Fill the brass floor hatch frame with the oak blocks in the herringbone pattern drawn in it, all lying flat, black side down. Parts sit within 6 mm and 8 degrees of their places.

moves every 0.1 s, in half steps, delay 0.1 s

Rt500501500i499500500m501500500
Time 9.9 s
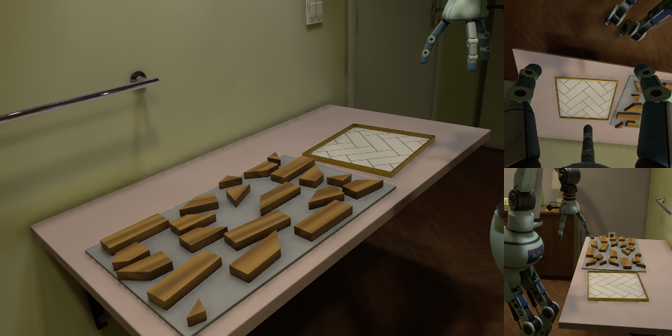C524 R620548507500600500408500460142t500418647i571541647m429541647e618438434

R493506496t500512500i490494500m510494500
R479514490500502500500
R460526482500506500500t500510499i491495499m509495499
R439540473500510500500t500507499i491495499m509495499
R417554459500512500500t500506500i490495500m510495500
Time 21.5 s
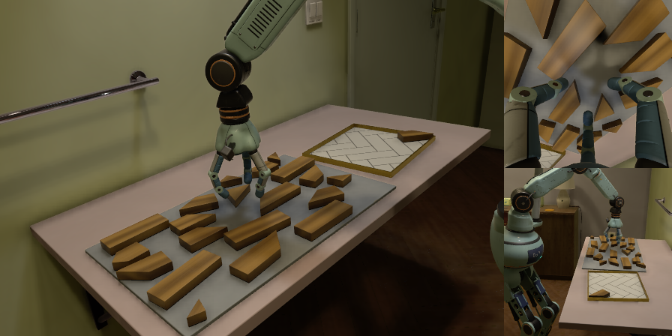C524 R488594453501600500423500564068t500458646i536521646m463521647e551476434

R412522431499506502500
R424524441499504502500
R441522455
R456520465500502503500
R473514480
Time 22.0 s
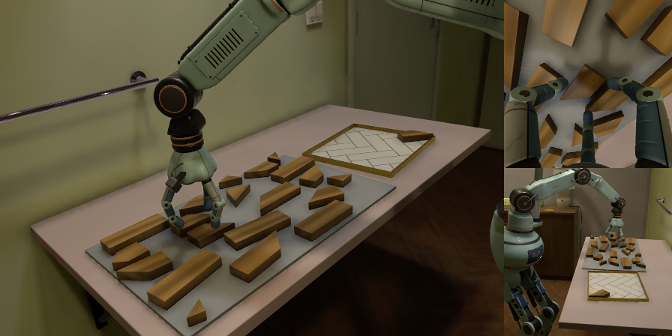C524 R465600436501600500426500567068t500458646i536521646m463521647e538492424

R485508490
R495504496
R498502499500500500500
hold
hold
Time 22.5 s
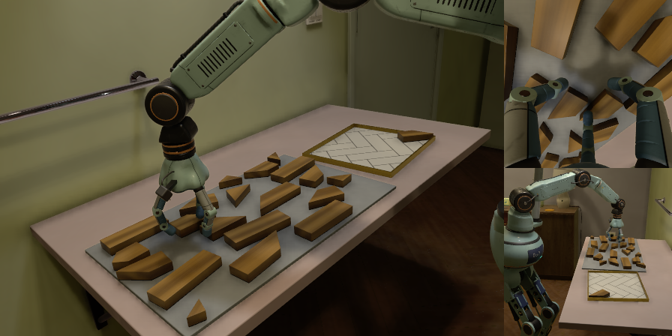C524 R461602432500600500427500568068t500458646i536521646m463521647e536496422

R506498505t500504500i496498500m504497500
R515498513
R526498522t500504500i496498500m504497499
R534498528i497498500m504498499
R534498528t500506499i492496498m508496498
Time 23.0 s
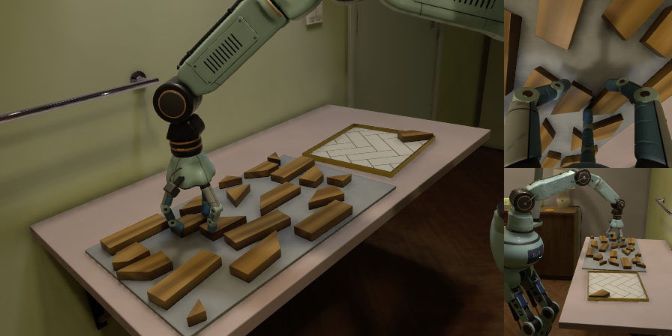C524 R464602435500600500427500568060t500462646i533519646m467519647e538494424

R528498523t500501500i498499500m502499500
R517500514i501501501m499501501
R508502506t500498501m497502501
hold
R502500501
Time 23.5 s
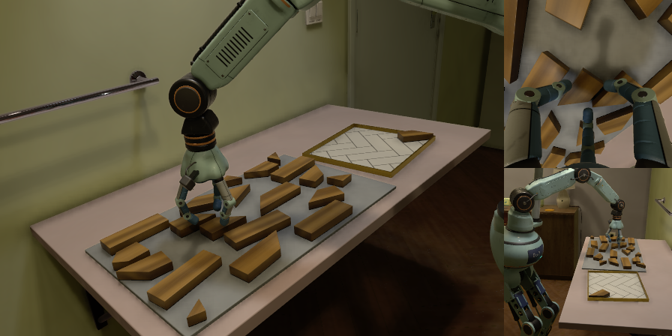C524 R470602440500600500427500568055t500464646i530518647m470518646e540489427

hold
hold
R501510498
R501520498
R500524500
R499520502499500502500
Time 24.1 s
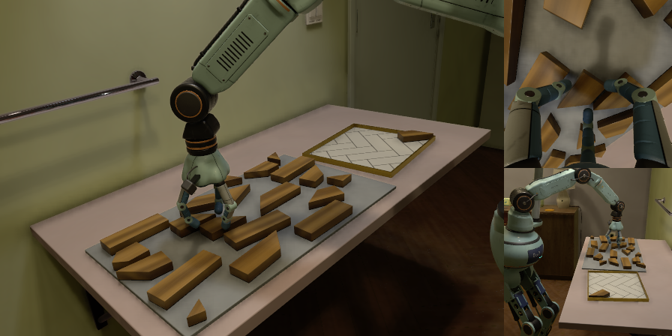C524 R471605440500600500427500568056t500463647i531518647m469518646e540490427

R499514502
R502510501
hold
hold
hold
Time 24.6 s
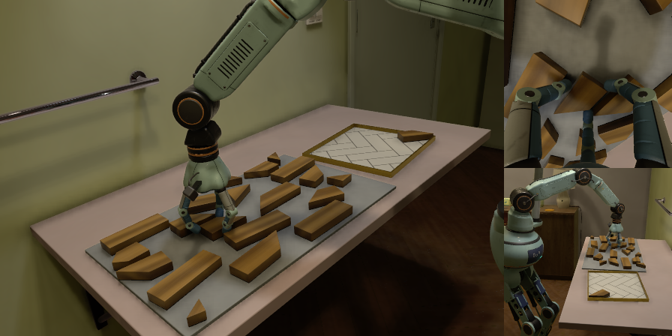C524 R471607440499600500427500568056t500464647i531518647m469518646e539493428

Rt500505500i495497500m508495500
hold
Rt500502500i499499500m499500500
Rt500504499i494497498m504498498
Rt500508497i489494496m510495496
Rt500511497i486492495m514492495
R498498499t500510497
R500490500
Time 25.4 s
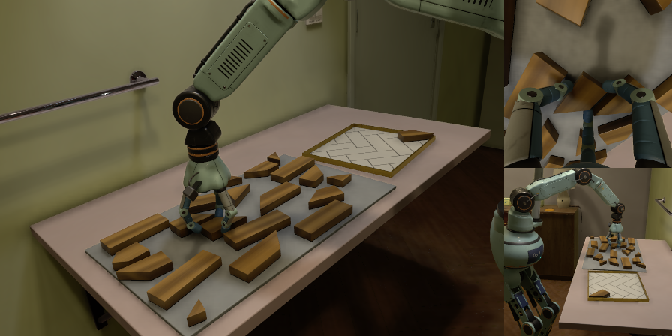C524 R471607440499600500427500568051t500467646i529516647m471517646e539493428

R503480500
R506470505
R509462511500502500500
R522464524500504500500
R537474537500506500500
